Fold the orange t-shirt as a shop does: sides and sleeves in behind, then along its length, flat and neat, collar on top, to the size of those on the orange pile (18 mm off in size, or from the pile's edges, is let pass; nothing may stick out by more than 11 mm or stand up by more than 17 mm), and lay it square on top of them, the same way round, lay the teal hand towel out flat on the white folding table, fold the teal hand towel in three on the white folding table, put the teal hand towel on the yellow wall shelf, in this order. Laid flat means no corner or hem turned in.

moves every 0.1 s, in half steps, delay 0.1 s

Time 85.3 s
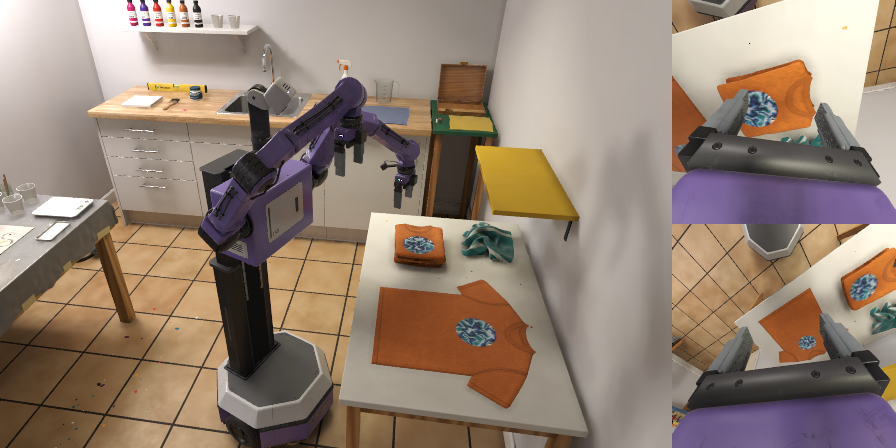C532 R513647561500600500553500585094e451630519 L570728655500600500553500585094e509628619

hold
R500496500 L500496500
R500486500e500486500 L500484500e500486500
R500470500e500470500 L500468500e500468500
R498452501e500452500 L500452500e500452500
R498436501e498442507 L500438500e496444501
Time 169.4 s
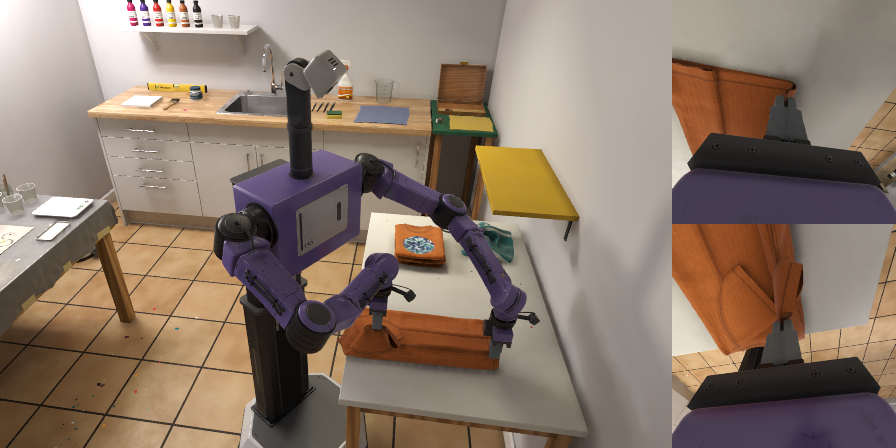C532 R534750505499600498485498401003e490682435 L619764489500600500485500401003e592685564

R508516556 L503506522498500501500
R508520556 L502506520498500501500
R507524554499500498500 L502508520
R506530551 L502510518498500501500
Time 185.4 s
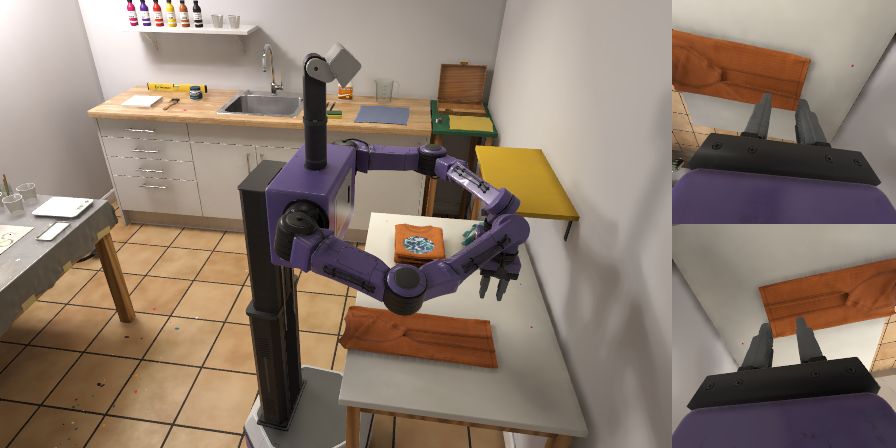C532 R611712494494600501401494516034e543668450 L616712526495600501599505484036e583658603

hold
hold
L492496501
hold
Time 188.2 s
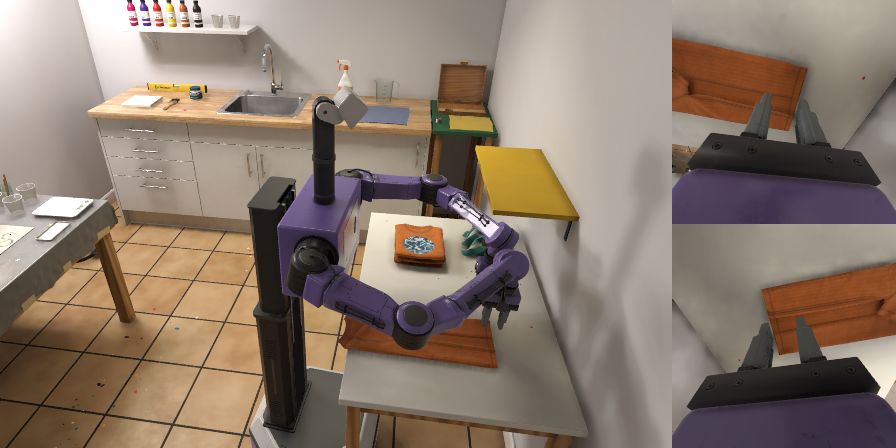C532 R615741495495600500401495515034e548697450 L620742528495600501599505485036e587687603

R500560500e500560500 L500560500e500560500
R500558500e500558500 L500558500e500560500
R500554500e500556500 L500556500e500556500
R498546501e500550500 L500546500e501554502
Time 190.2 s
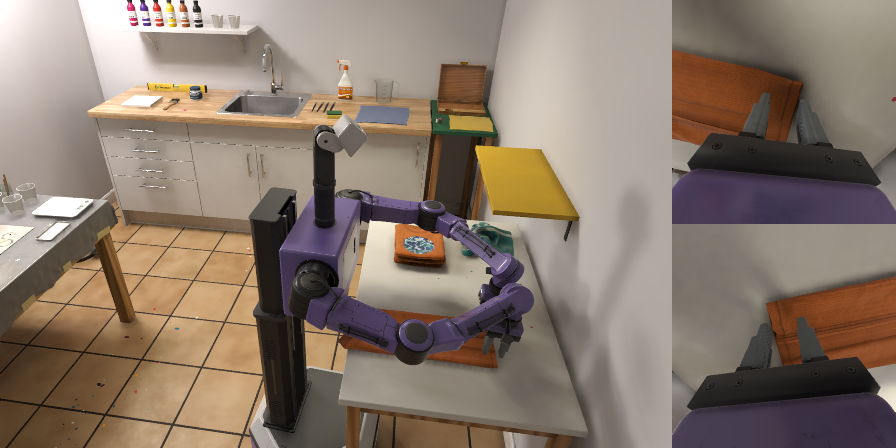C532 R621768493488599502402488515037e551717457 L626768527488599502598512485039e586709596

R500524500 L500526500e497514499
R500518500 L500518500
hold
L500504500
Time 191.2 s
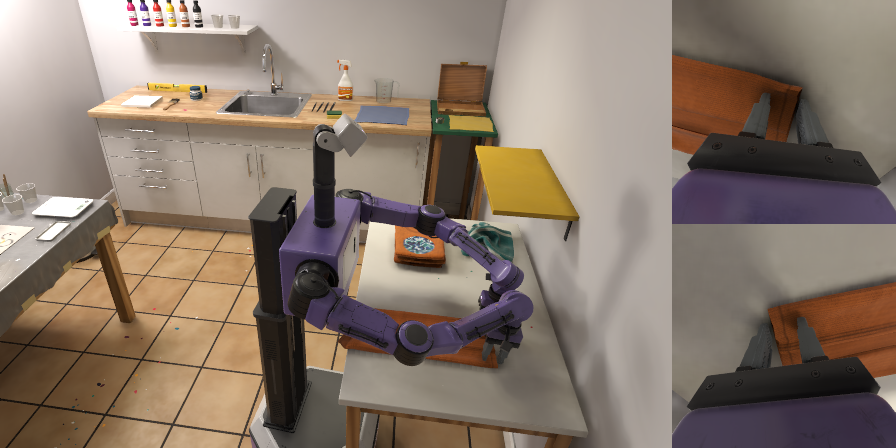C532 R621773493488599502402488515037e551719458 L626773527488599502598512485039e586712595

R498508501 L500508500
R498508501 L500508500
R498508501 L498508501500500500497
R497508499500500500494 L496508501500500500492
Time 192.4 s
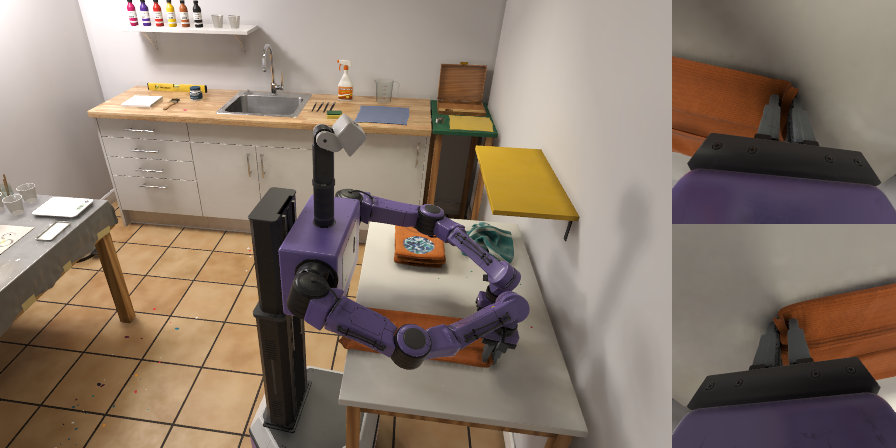C532 R619775494488599502402488515016e550721456 L624775527488599502598512485016e586713596

R492508501 L490506503
R492508501499500503496 L492506502500500500495
hold
R494508500 L496506501500500500495
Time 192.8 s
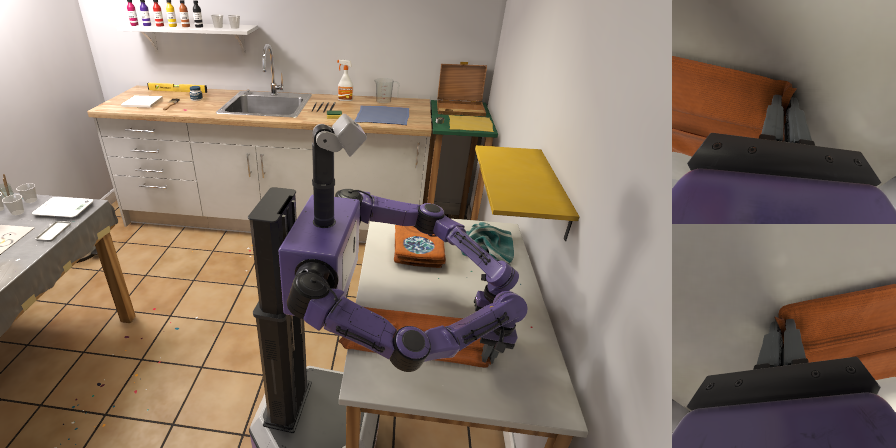C532 R618775494489599502402488515009e549721455 L623774527488599502598512485010e586713598

L498506501500500500495
hold
R498506501
hold
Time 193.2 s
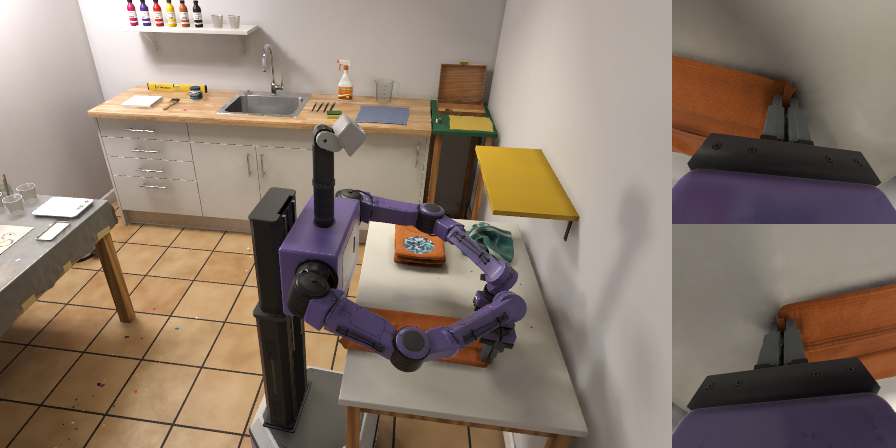C532 R617775494488599502402488515009e549721455 L622774527488599501598512486008e586712598

R500508500
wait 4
L497508499
hold
L497506499
hold
hold
L500508500
hold
R500506500 L500506500
hold
R500508500
L500508500
hold
hold
L500506500
hold
hold
L500508500
hold
hold
hold
L500506500
hold
hold
L500508500
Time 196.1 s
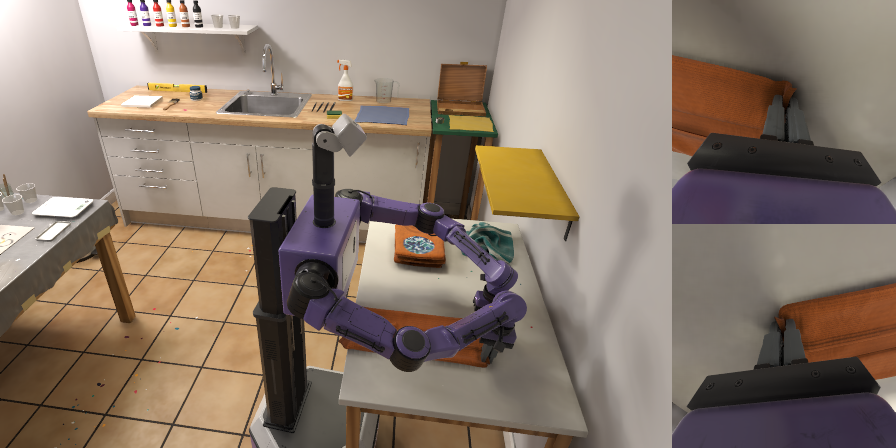C532 R617775494488599502402488515009e549721455 L622774527488599501598512486008e586712598

hold
hold
hold
hold
L500506500
hold
hold
L500508500
hold
hold
hold
hold
L500506500
hold
L500508500
hold
hold
L500506500
hold
L500508500
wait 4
R498506501 L498504501
R496502501 L496502501
R494496500500502500500 L494496500
R490490501 L490490501
R484480501501502497500 L484480501502502499500
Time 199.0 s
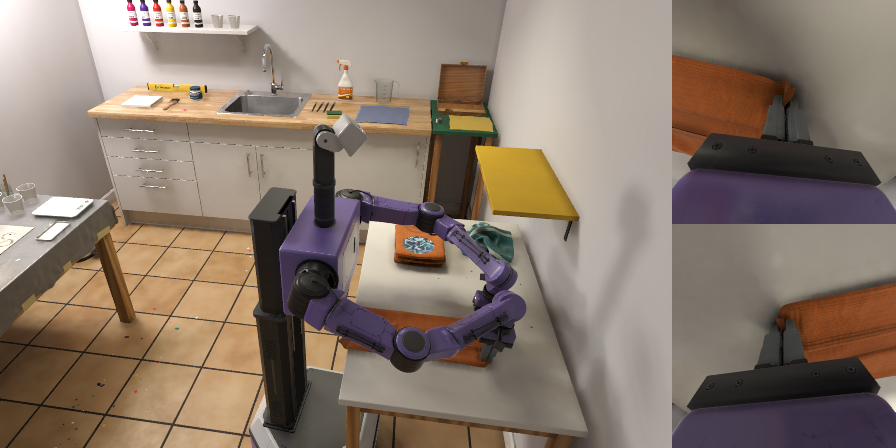C532 R617774494488599502402488515007e549721454 L622774527488599501598512486007e586712599

R480470502 L478470503
R474462504501500496500 L472464503501502497500
R470456504499500496500 L470458504
R466454505499500496500 L466456505499500496500e502478527
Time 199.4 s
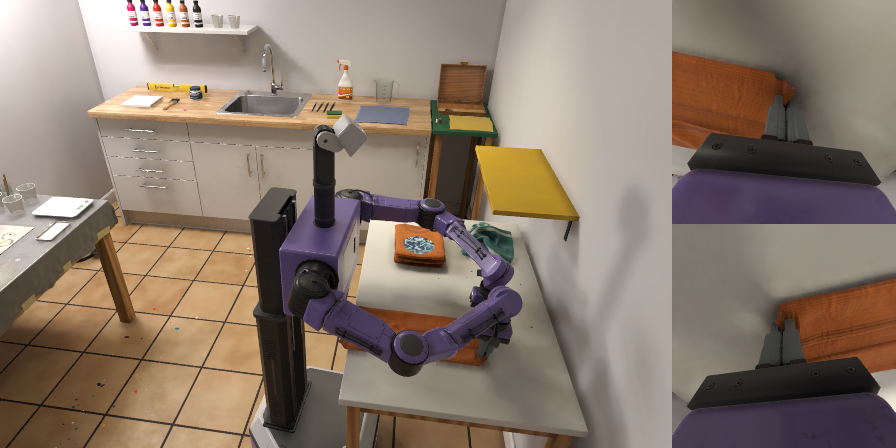C532 R613770495490599502402489515006e547720451 L618769528489599502598511485007e586709601

R464452505499500496500 L465452507499500496500e502478527
R460452507499500496500 L460452507498500494500
R458452507498500494500 L460450507
R456452506498500494500 L456450508500500494500
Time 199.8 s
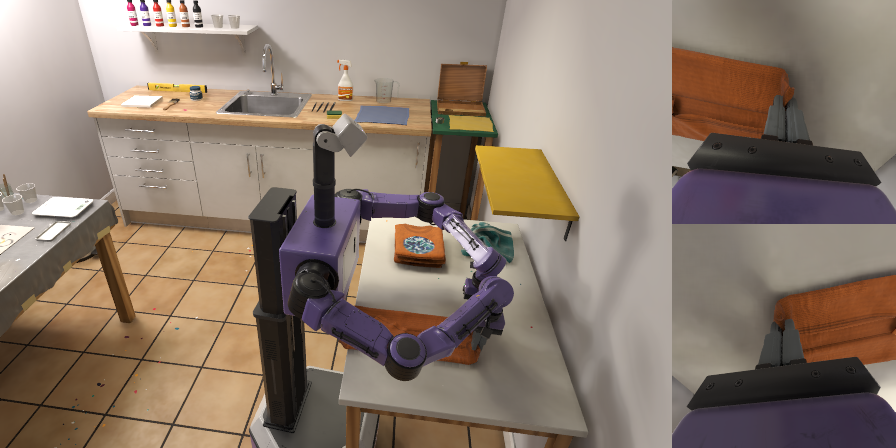C532 R607762496492600501402492516006e545718446 L612762529492600501598508485007e587705606

R454452508500500494500 L454450507500500494500
R452450507500500494500 L452450507500500494500
R452450507500500494500 L452450507500500494500e497472522
R450450508498500494500 L450450508499500492500
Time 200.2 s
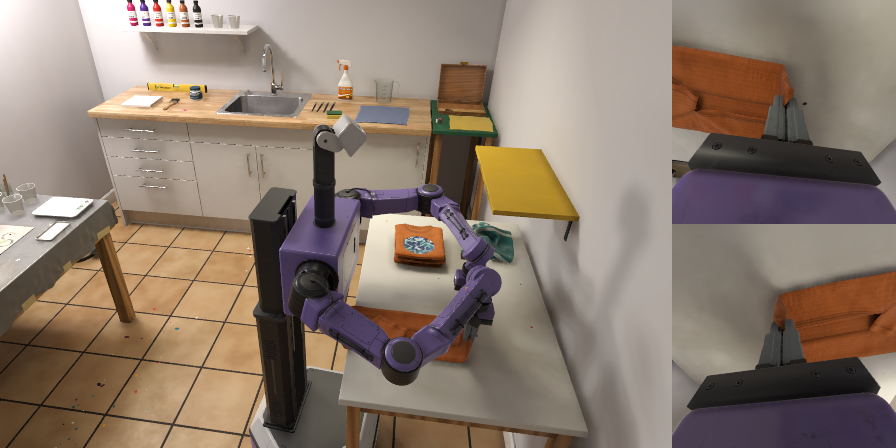C532 R600754497497600501401496516006e542716441 L605754530496600501599504485007e586699610

R450450508498500492500 L448450508499500492500
R446452509498500492500 L448452508498500492500
R446452507499500492500 L446452509498500492500
R444454508499500492500 L444454510498502492500
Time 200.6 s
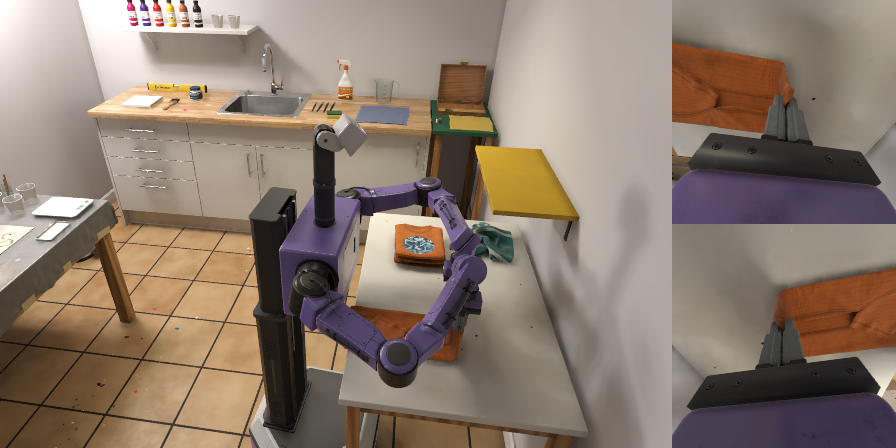C532 R592746498501600500401501516006e539713436 L597746531501600500599499485007e586694614

R444456508499500492500 L444456508499502492500e492466513
R442458508498500492500 L444458510499500492500e491468511
R442460510498500492500 L442460508499500492500e492470507
R444460510498500492500 L442460508499500492500
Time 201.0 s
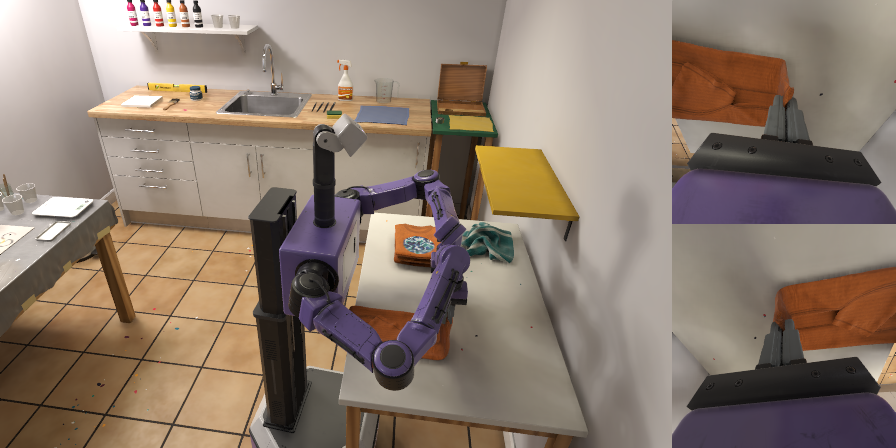C532 R583739499506600499401506516006e536711433 L588738532506600499599494484007e584689616

R446464509499500492500 L444464510499500492500
R452468507 L452468507500500494500
R459474505501500496500 L460474507500500494500
R470480505499500496500 L472480505
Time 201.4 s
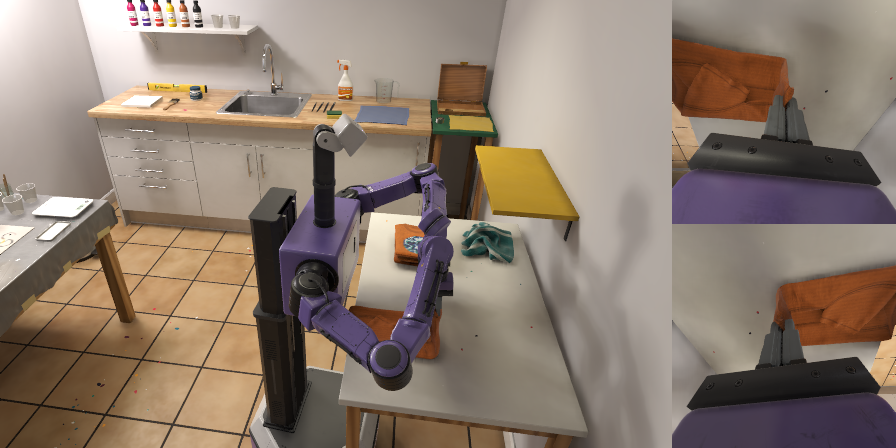C532 R574733501511599499402511516006e534708431 L579733534510599499598490485006e583683618

R478486505 L480486504
hold
L494496502
hold
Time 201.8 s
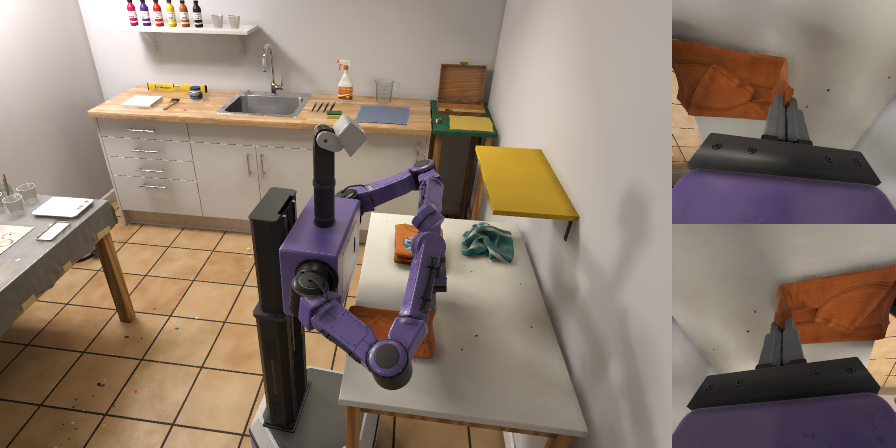C532 R571731501512599498402512516006e534707430 L576730534512599499598488484006e581679618

hold
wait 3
R502500499 L502500499 B499500500
R504500499 L504500499 B498500500
R506500498 L508500498 B497500500
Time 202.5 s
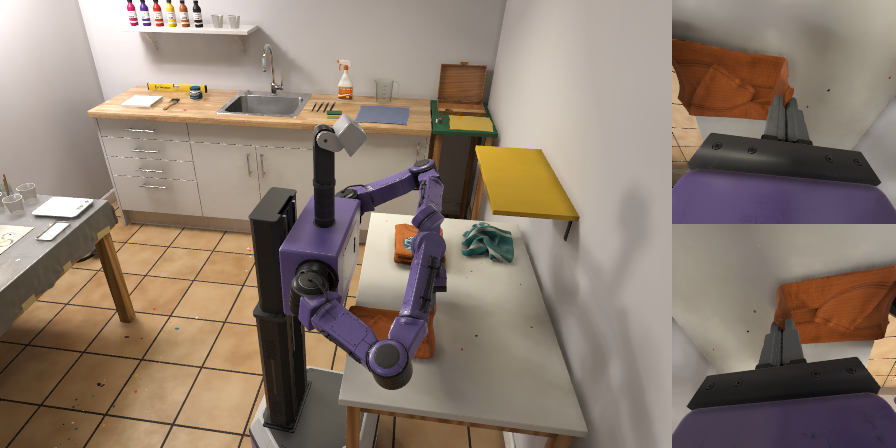C532 R571731501512599498402512516006e534707430 L576730534511599499598489484006e581679618

R510500497 L510500497 B496500500
R511500496 L511500496 B494500500
R516500497 L515500495 B493500500
R516498497 L516500497e504510499 B493500500
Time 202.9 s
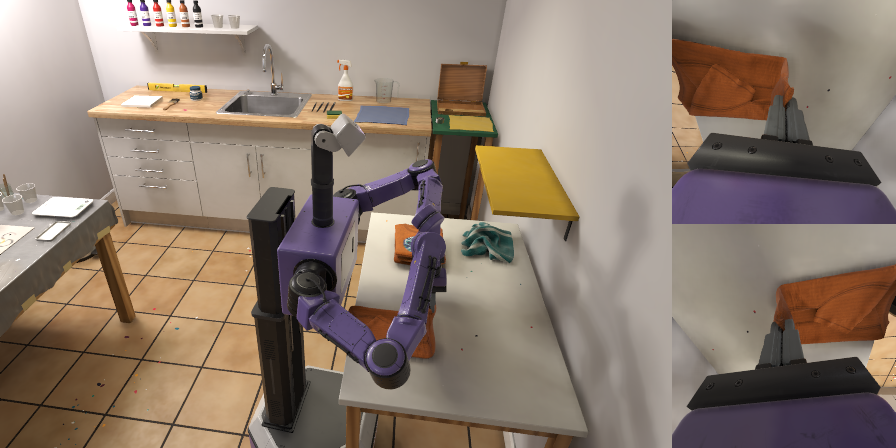C532 R571731501512599498402512516006e532707431 L576730534511599499598489484006e580680618

R520498496 L520500496e506514498 B492500500
R523500495 L523500495e505512496 B491500500
R525500494 L525498494499500498500 B489500499
R525500494 L525498494 B489500499
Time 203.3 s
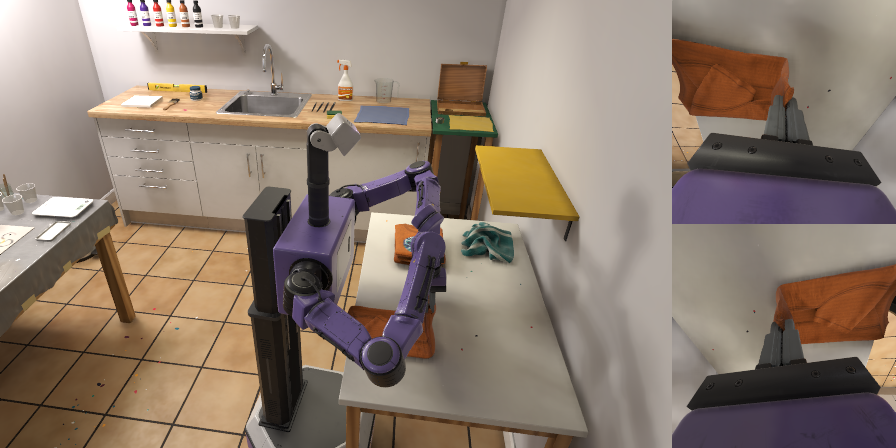C532 R570731501512599498402512515006e530706432 L576730534511599499598489485006e577681619

R527498493 L527500493 B488500500
R531500492 L531500492 B487500500
R535500491 L535500493 B486500500
R535500491 L535500493 B485500500
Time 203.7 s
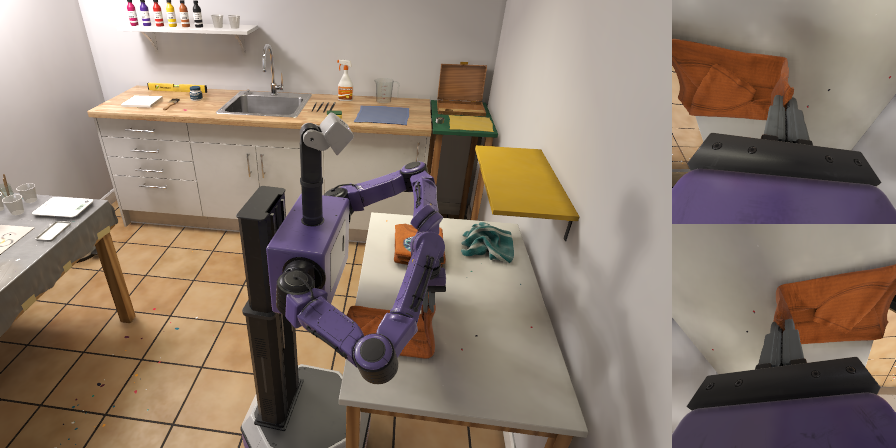C532 R570731501512599498402512516006e525706434 L575730534512599499598488484006e573682619

R535498491 L535498491 B485500500
R537500492 L537500490e505512490 B484500500
R539500492 L541500491e505514490 B484500500
R541500491 L543500490e506514486 B483500500
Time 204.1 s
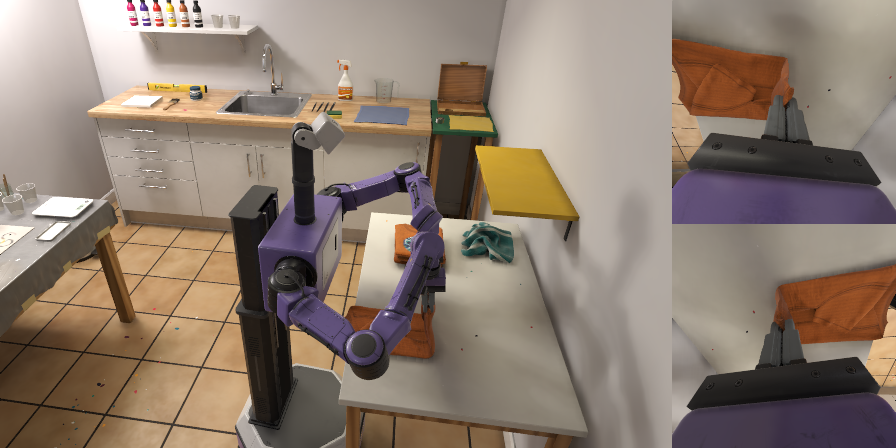C532 R570731501512599498402512516006e521705436 L575730534512599499598488484006e567683619

R542498488 L543500490 B483500500
R542498488 L541498489 B483500500
R542500488 L543498490 B482500500
R545500490 L545500490 B482500499
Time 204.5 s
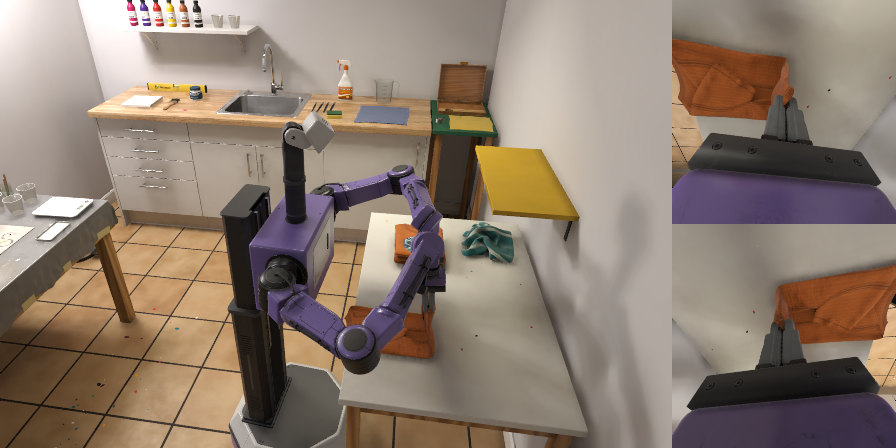C532 R570731501512599498402512515006e515704439 L575730534512599499598488484006e561685618

R545500490 L545500490 B482500499
R545498490 L545500490e505512482 B482500500
R545500490 L545500490e505514482 B481500500
R545500490 L545500490 B482500500
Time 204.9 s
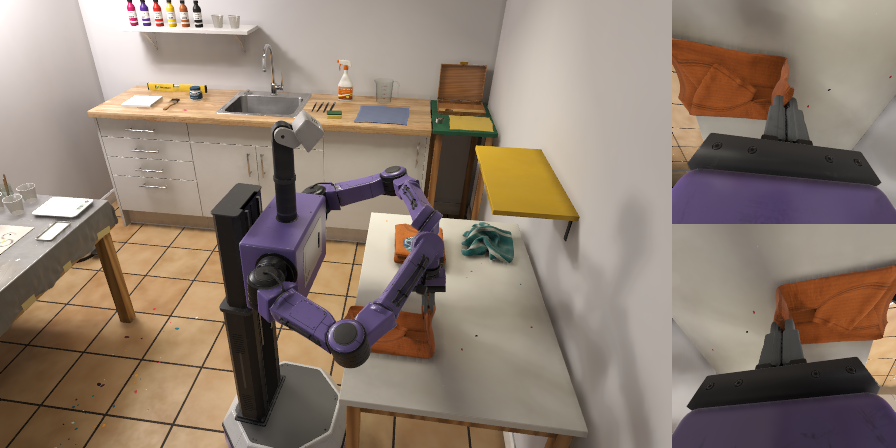C532 R570731501512599498402512516006e510703443 L575730534512599499598488484006e555685617

R545500490 L545498490 B482500500
R544500488 L545500490 B482500500
R544500488 L545500490 B482500500
R543498490 L543500490 B483500500
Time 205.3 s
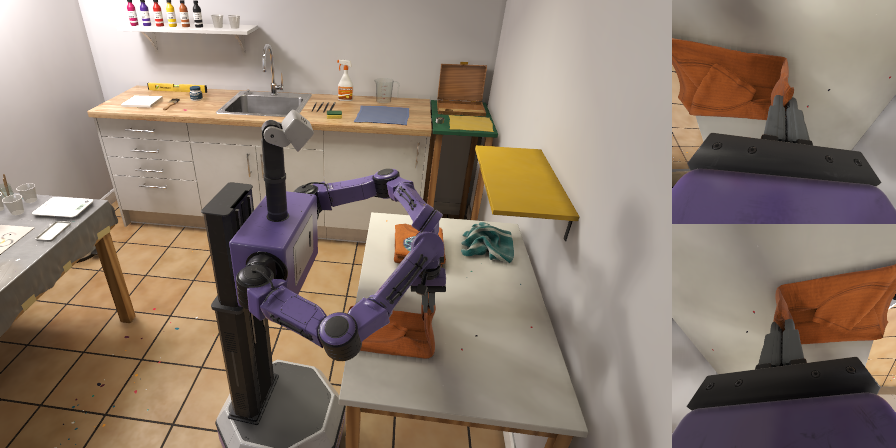C532 R570731501512599498402512516006e505702448 L575730534512599499598488484006e548687616

R543498490 L543500490e503512476 B483500500
R543500490 L541500489 B483500500
R541500489 L541500489 B484500500
R539500490 L539498490 B484500500
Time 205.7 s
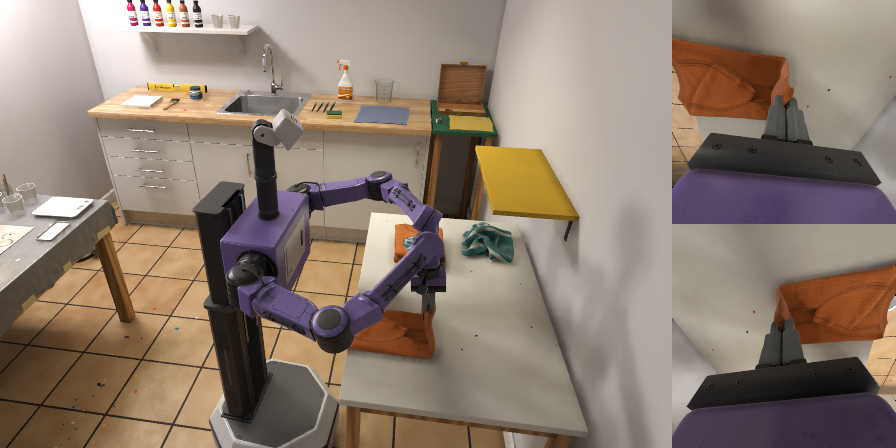C532 R570731501512599498402512516006e501701453 L576730534512599499598488484006e542688613

R537500490 L537500492 B485500500
R535500493 L535500493 B486500500
R534500493 L534500493 B487500500
R533500491 L533500491 B487500500
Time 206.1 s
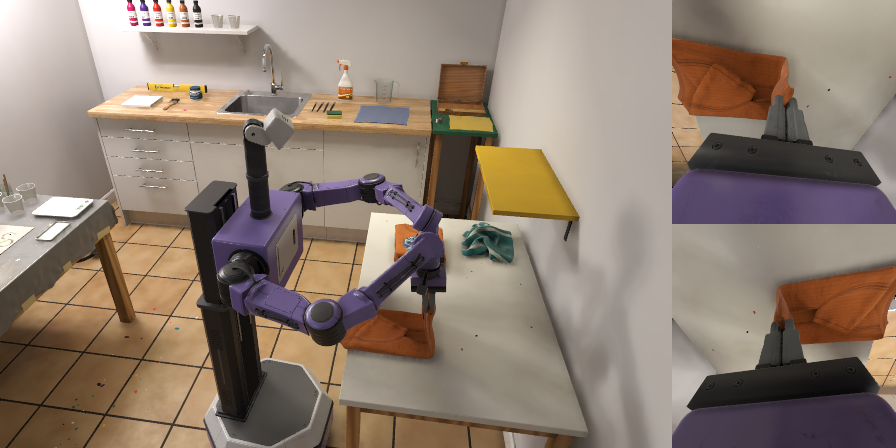C532 R570731501512599498402512516006e497700458 L576730534512599499598488484006e536689611

R529500493 L531500492 B488500500
R527498493 L527498493 B489500500
R525498494 L525500494 B490500500
R523500495 L523500495e500510479 B490500500
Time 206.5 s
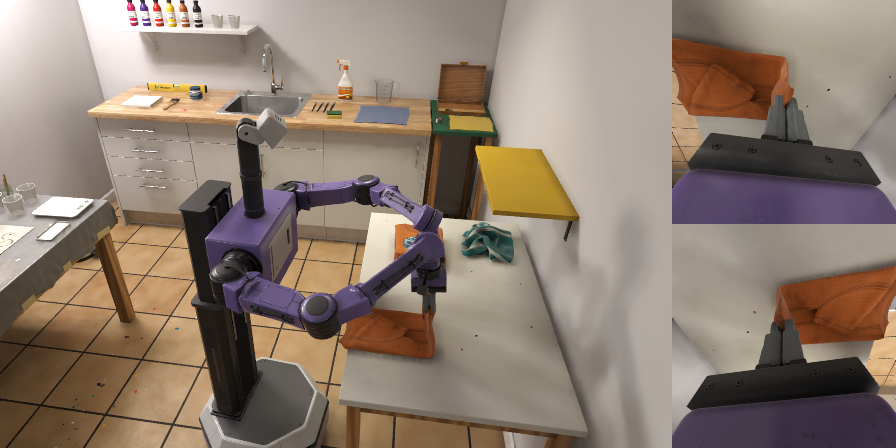C532 R571731501512599498402512516006e494699462 L576730534512599499598488484006e530689608

R522500495 L522500495 B491500500
R518500496 L517498494 B493500500
R516500497 L516500497 B494500500
R513500496 L516500497 B495500500
